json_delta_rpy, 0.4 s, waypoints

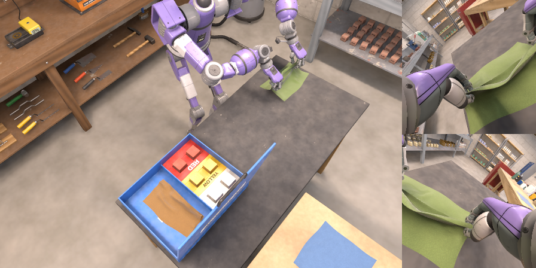R 449 198 47, 0 0 -100, 98 22 0, 0, tips 16 40 123, 24 55 124, 6 55 124, -10 43 56. L 395 399 47, 1 0 -100, -98 -22 -1, 1, tips 16 -40 122, 23 -56 124, 6 -55 124, -10 -43 56. Base. Camera 1214 -686 1300, -49 26 -83, 54 84 -6

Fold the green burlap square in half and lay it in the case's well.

{"right": {"position": {"x": 0.6, "y": 0.0, "z": 60.6}, "rotation": {"roll": 0.0, "pitch": 0.0, "yaw": 2.5}, "thumb": {"thumb_x": -0.2, "thumb_y": 7.2, "thumb_z": -2.3}, "index": {"index_x": -1.5, "index_y": -3.8, "index_z": -0.9}, "middle": {"middle_x": -0.3, "middle_y": -3.5, "middle_z": -1.6}, "ring": {"ring_x": 0.0, "ring_y": -0.1, "ring_z": 0.2}}, "left": {"position": {"x": 0.5, "y": 0.0, "z": 60.8}, "rotation": {"roll": 0.1, "pitch": 0.1, "yaw": 2.4}, "grip": 0.00, "thumb": {"thumb_x": 0.1, "thumb_y": -5.6, "thumb_z": -2.0}, "index": {"index_x": -0.6, "index_y": 1.8, "index_z": -1.2}, "middle": {"middle_x": -0.2, "middle_y": 2.0, "middle_z": -1.3}, "ring": {"ring_x": 0.0, "ring_y": -0.1, "ring_z": 0.0}}, "base": {"forward": 0.1, "left": 0.0, "turn_left": 0.0}}
